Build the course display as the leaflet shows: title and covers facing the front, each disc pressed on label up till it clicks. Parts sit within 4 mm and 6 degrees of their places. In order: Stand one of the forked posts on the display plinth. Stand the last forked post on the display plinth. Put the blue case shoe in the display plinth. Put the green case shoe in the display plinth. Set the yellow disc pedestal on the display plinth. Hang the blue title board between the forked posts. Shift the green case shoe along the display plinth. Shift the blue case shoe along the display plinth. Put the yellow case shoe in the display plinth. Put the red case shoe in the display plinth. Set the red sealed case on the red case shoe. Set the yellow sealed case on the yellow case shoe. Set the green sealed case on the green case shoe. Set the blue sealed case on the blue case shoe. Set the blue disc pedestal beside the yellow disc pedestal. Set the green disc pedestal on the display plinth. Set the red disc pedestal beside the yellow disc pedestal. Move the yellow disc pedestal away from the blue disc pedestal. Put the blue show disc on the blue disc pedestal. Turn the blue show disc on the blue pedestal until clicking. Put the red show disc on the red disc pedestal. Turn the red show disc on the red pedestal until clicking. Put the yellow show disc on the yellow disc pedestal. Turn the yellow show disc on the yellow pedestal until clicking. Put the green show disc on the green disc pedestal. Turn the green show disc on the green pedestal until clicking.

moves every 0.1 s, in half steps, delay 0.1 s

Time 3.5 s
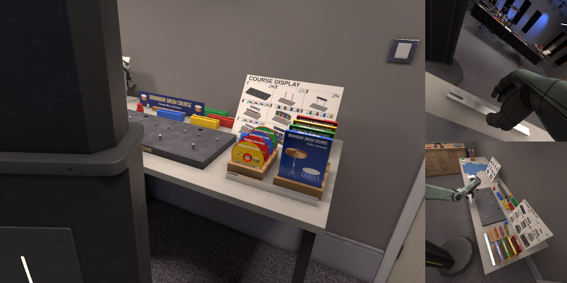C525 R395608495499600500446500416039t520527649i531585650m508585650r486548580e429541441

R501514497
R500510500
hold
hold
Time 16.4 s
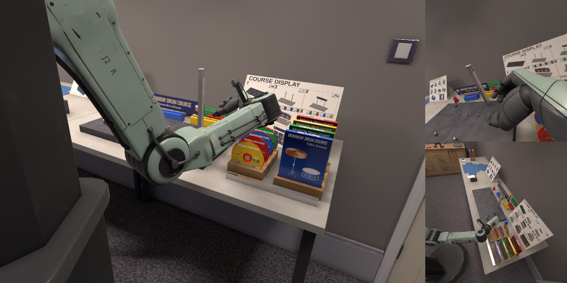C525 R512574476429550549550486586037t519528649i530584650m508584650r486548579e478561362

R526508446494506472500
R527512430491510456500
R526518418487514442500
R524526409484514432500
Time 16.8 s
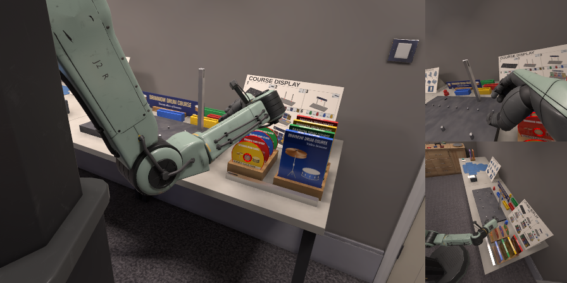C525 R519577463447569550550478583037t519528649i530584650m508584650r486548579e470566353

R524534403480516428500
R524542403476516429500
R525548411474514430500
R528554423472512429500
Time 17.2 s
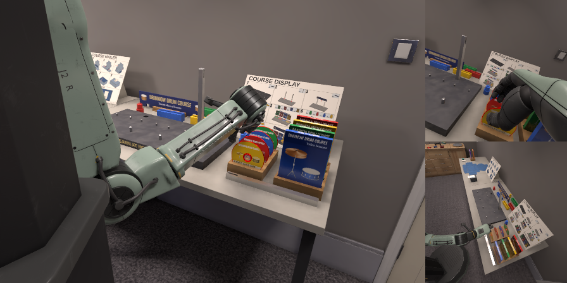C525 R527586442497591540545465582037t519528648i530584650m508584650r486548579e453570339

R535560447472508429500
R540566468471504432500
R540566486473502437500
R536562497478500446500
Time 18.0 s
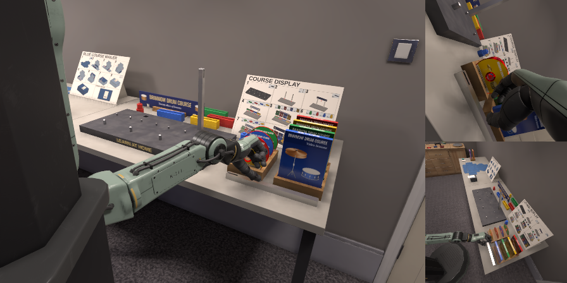C525 R543609430565575512522466591037t519528648i530584650m508584650r486548579e443570331

hold
hold
hold
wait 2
R500504500t500503500i501498500m500498500
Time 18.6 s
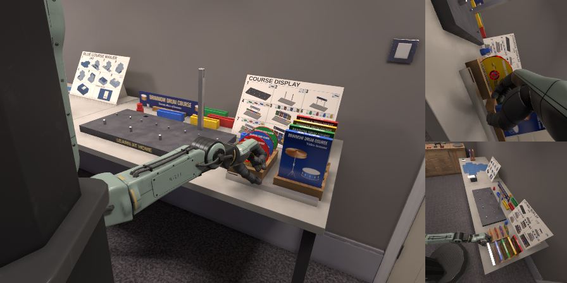C525 R543610430566574512522466592037t519528648i530584650m508584650r486548579e444570331

R500506500t501504499i500497499
R497506499501500502500t500501500i500498500m500499500
R497508499t500502500i500498500m500499500
R500516500t500506499i500497499m500497499r500500498
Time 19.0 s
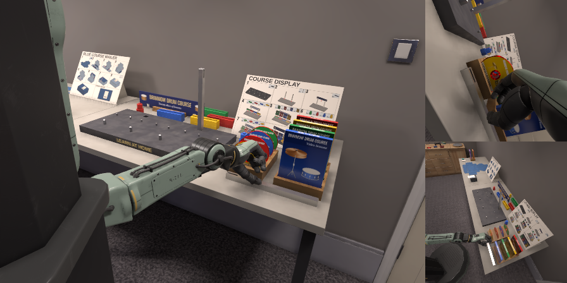C525 R542611430565575512522466591032t519531648i530581650m508582650r486548579e444570331

R500524500t500499500i501500500m500499500r500500501
R500526500t500499500i500501500r500500501
R500522500m500501501
R497512495499502507500
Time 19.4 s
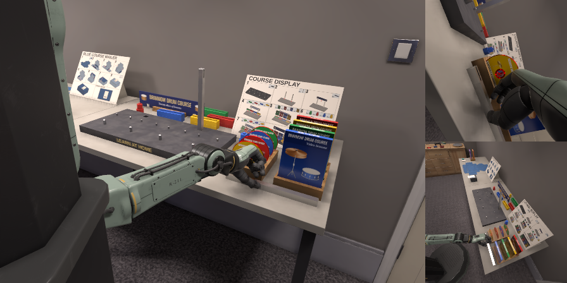C525 R543616430565575512522466591030t519531648i531581650m508581649r486548580e444570331

R496504486499504516500m500501500
R497500488497504528500
R501500493496506539500
R503500497494508545500
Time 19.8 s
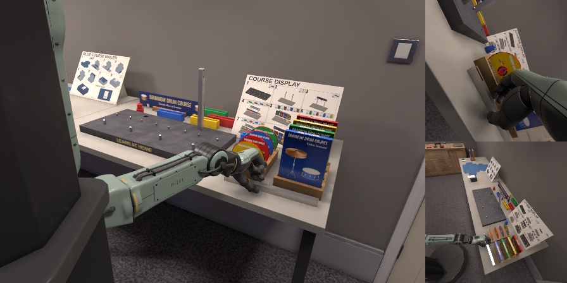C525 R541618428553584509530471591031t519531648i531582650m508582650r486548580e446570333

R503502497494508545500t500499501
R505502497494508545500
R506502499494506545500t501498501
R506504499494506545500
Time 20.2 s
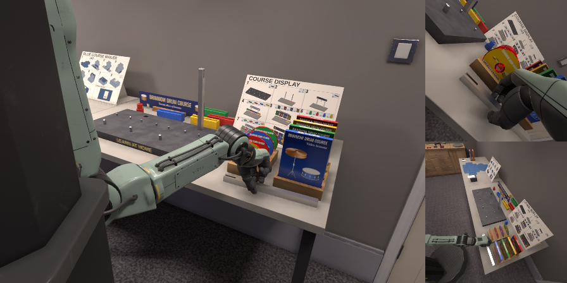C525 R541618427522597504542487590031t518532649i531582650m508582650r486548580e456569341

R506504499496506539500
R504502500497504523500t501498500
Rt500499500
Rt500501500
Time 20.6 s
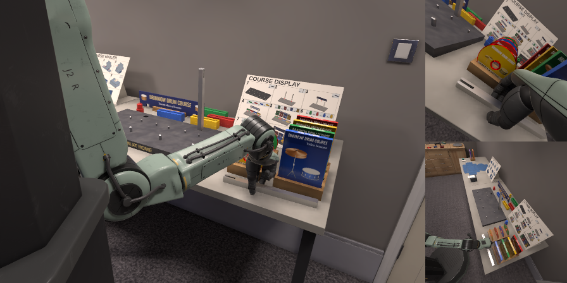C525 R541619427499600501546499589033t520530649i531581650m508582650r486548580e463568346

Rt500501500
Rt500503500i500499500m500499500
Rt500505500i500496500m500495500
Rt500506500i500496500
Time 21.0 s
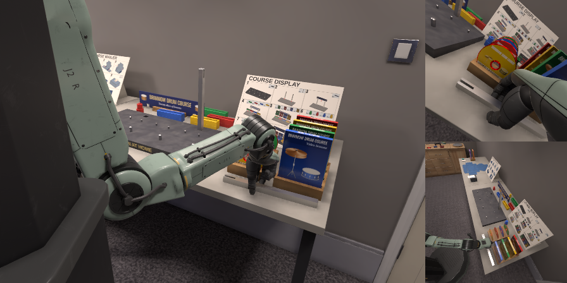C525 R541619427500600501547499589031t520531649i531581650m508582650r486548580e463568346

Rt500505500i500496500m500499500
Rt500505500i500495500m500502500
Rt499505500
Rt499505500i500495500
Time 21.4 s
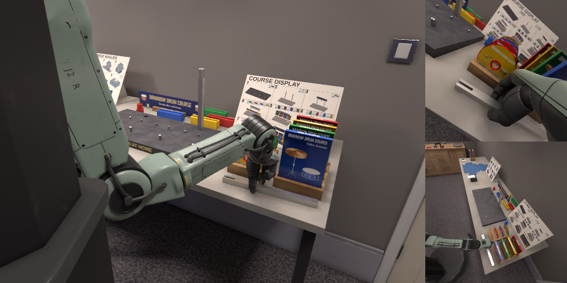C525 R541619427500600501546499589021t520538649i531576650m508580650r486548580e463568346

Rt500501500i500499500
Rt501512496i499494498m500494498r500500498
Rt503524491i498489496m499488496r500500496
Rt504532486i497484494m499485494
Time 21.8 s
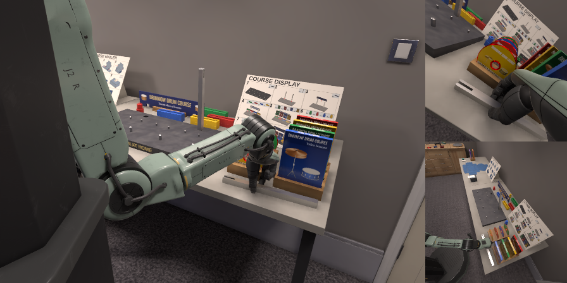C525 R541619427500600501547499589015t520542648i531575650m508577649r486549578e463568346

Rt504529488i497483494r500500496
Rt504529488i498482494m499487495r500500497
Rr500500497
Rr500501497
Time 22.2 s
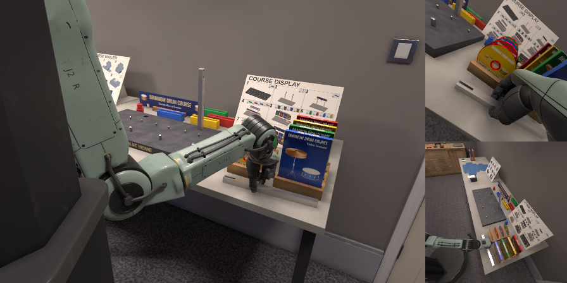C525 R541619427500600501546499589014t519542648i531575650m508577649r486549574e463568346

R500496500
R498482501m500487495r500501497
R494464501502502504500
R482448499510504513500r500501497
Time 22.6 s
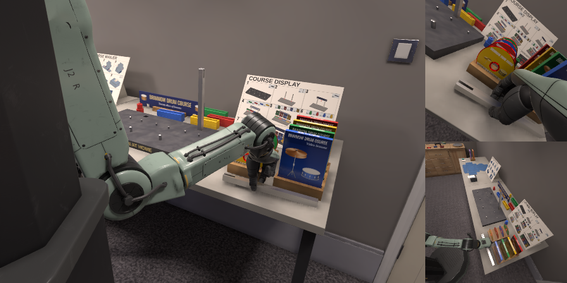C525 R540615427499600501547499588014t519542648i531574650m508577649r486550570e463568346

R466436498518504525500
R453426499525506535500
R446420503527506540500r500501498
R442420513528504542500
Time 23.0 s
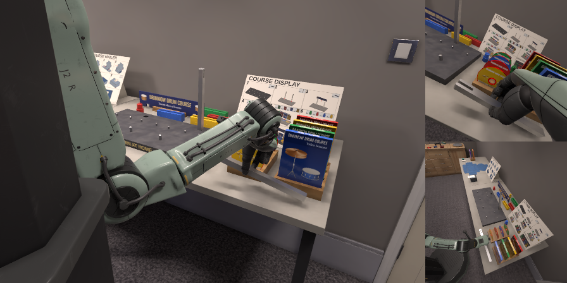C525 R530600428476595519551495586014t519542648i531574650m508577649r486551568e462569344

R436422528529502544500
R434426544526500543500
R433432555523496540500
R431438565522494538500
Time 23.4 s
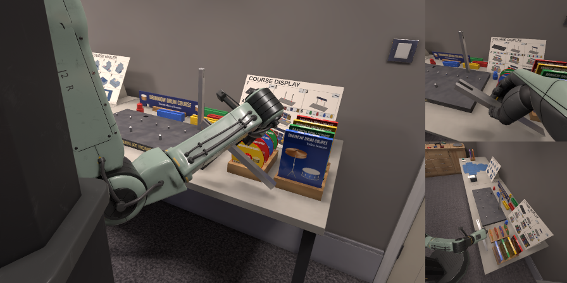C525 R515583437450578536553495585014t519542648i531574650m508577649r486551567e462568344

R432442573522492538500
R433448575521492541500
R433452575522494543500
R435458574523496545500
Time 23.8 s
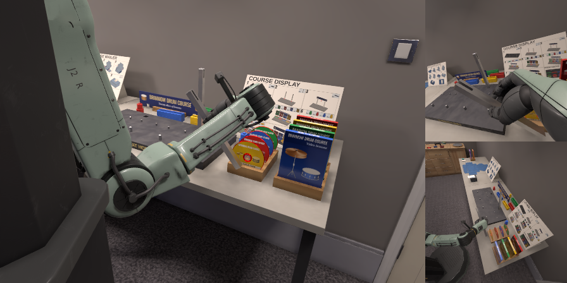C525 R499570453428554543550496587014t519542648i531574650m508577649r486551567e464568348

R437466569522496547500
R442476560520496548500
R448482555519498546500t505529488i496482493
R456486547517500541500
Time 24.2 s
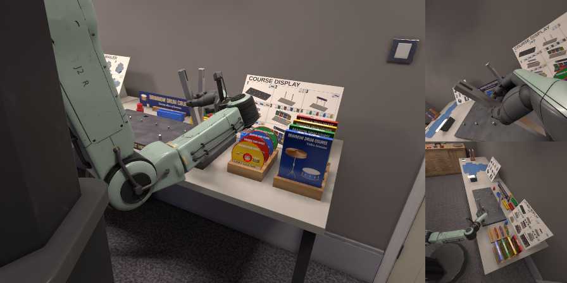C525 R486563467413519546547500588014t519542648i531574650m508577649r486551567e463567352

R462488537512500532500
R471490529509502520500
R481492520506502513500
R491496509
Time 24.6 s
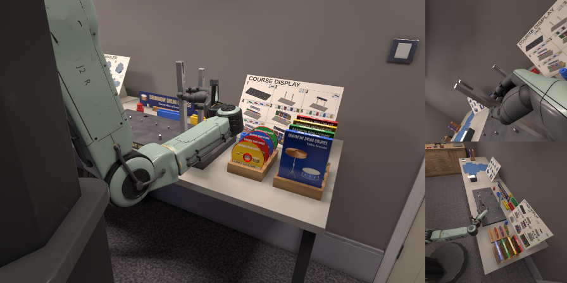C525 R479560474412501547547502588014t519542648i530574650m508576649r486551567e462567353

R496498502
hold
hold
hold
B501500503
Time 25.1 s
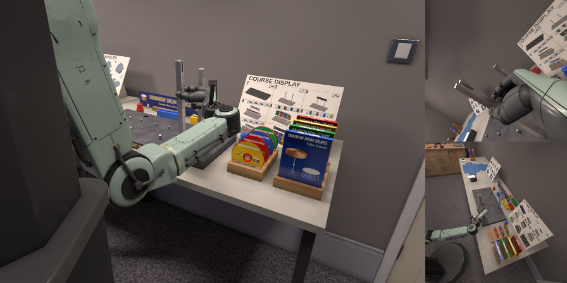C525 R479560474412500547547502588014t519542648i530574650m508576649r486551567e462567353

B504500510
B507500517
B509500524
R497500503 B511500530
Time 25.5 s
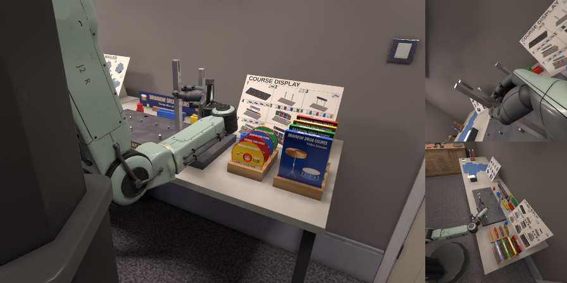C525 R473560477410500544544502590014t519542648i530574650m508576649r486551567e460567356

B513500536
B516501542
B518501548
B520501551
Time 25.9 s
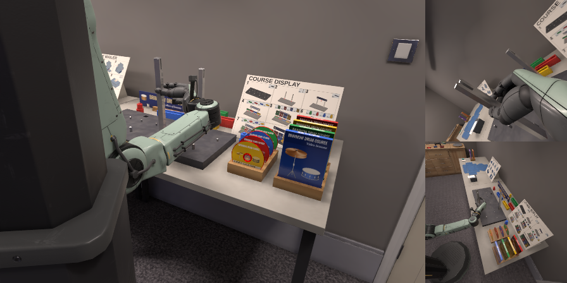C525 R453560485406500533533502594014t519542648i530574650m508576649r486551567e454567364

R498500501 B521501555
R497500499 B523501559
B524501563
B525502565
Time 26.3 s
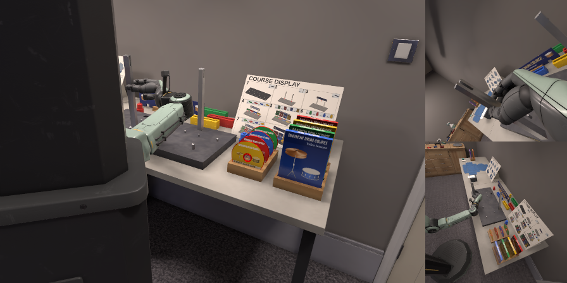C525 R422560493401500516516502599014t519542648i530574650m508576649r486551567e444567374

B525502568
B526502567
B526502566
B526502566
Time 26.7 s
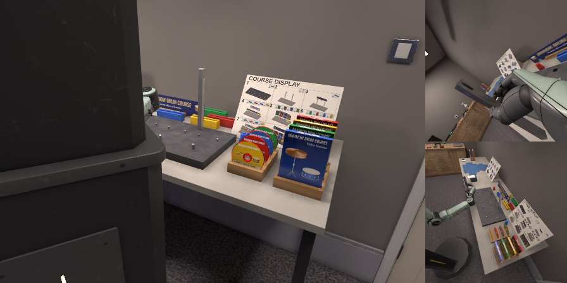C525 R384560495400500495495502600014t519542648i530574650m508576649r486551567e430567383

B525502566
B524502564
B524502561
B523502558
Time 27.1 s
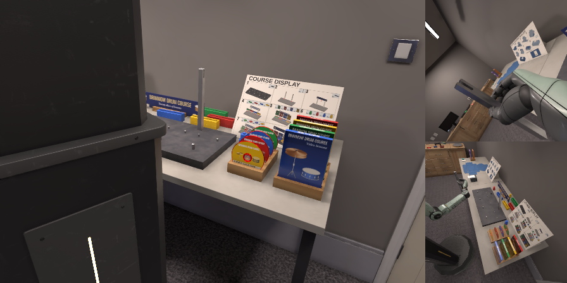C525 R348560490403500475475502597014t519542648i530574650m508576649r486551567e415567389

B521501554
B519501550
B517501546
R502498499 B516501541
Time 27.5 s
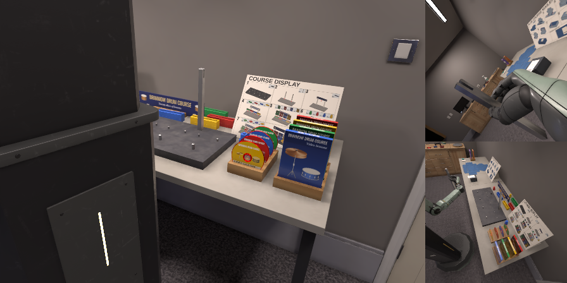C525 R319560480408500460460502592014t519542648i530574650m508576649r486551567e403567392

B514501535
B511501529
R503498501 B508501523
B506501516
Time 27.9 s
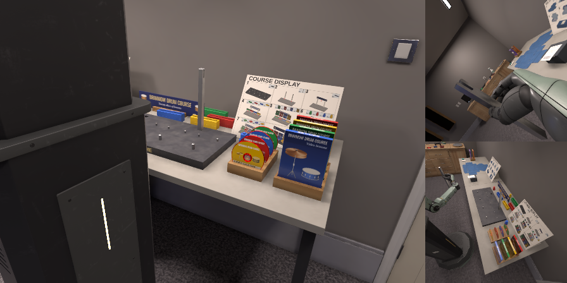C525 R303560472413500451451502587014t519542648i530574650m508576649r486551567e396567393

R504498500 B503501509
hold
B502501496
B505501489
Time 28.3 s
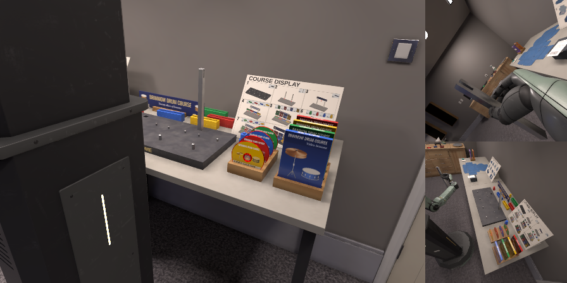C525 R300560471414500449449502586014t519542648i530574650m508576649r486551567e395567393

R498500501 B507500481
B509500473
R501500502 B512500467
B515500460
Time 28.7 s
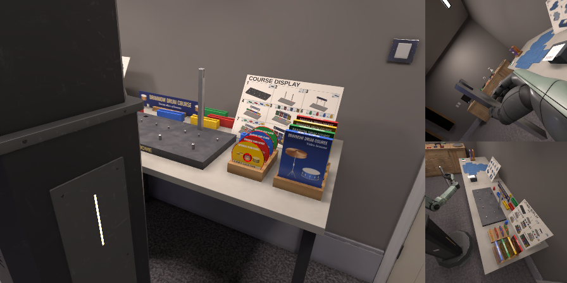C525 R304560479411500454454502589014t519542648i530574650m508576649r486551567e393567397

R501500502t505528489m499487494 B517500454
B519500449
R501500502 B521499443
B523499437
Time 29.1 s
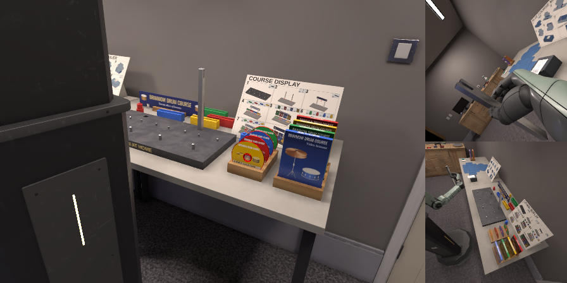C525 R314560498406500466466502594014t520542648i530574650m508576649r486551567e392567405

B524499435
B525499432
B526498428
B526498426
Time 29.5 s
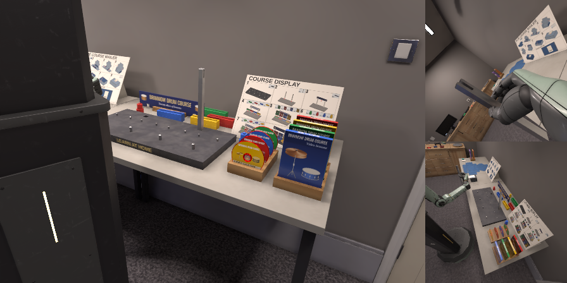C525 R333560522401500484484502599014t520542648i530574650m508576648r486551567e392567416

B527498427
B527498427
B527498427
B526498430
